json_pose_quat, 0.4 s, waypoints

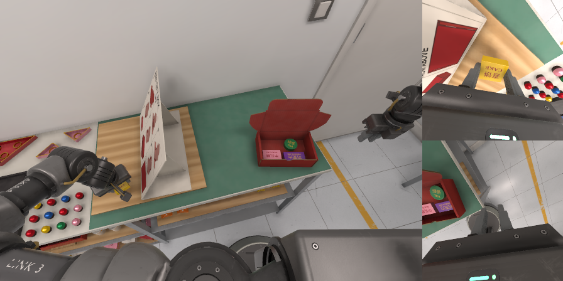R 489 -278 161, 11 0 -99, -2 -100 0, 24. L 364 608 70, 21 16 -97, -61 79 0, 50. Base. Camera 101 247 766, 54 3 -84, 0 -100 -3
{"right": {"position": [0.489, -0.278, 0.161], "rotation": [0.000, -0.998, 0.011, -0.055], "gripper": 0.024}, "left": {"position": [0.364, 0.608, 0.070], "rotation": [0.123, -0.320, 0.938, 0.041], "gripper": 0.050}, "base": [0.000, 0.000, 0.000]}

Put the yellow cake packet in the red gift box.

{"left": {"position": [0.364, 0.553, 0.197], "rotation": [0.126, -0.263, 0.953, -0.085], "gripper": 0.048}}
